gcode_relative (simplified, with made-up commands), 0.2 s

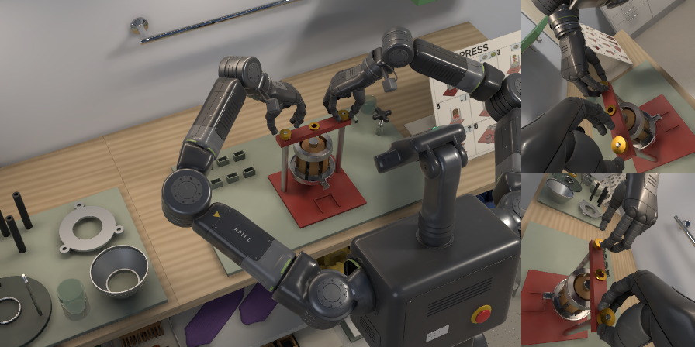R 514 -75 229, -1 0 -100, 48 88 0, 17, tips 12 30 124, 25 59 125, 5 65 125, -10 42 56, -22 42 51. L 518 82 254, 0 0 -100, -11 99 0, 40, tips 15 -19 124, 24 -74 125, 6 -75 125, -10 -40 66, -22 -39 59. Base. Camera -571 635 1434, 61 -28 -74, -42 -91 -1

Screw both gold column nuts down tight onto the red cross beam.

T1 G91 G1 X-0.6 Y0.6 Z0.8 A0.1 B-0.1 C-1.4 S1.4
T1 M100 (index) 0.0 0.9 0.2
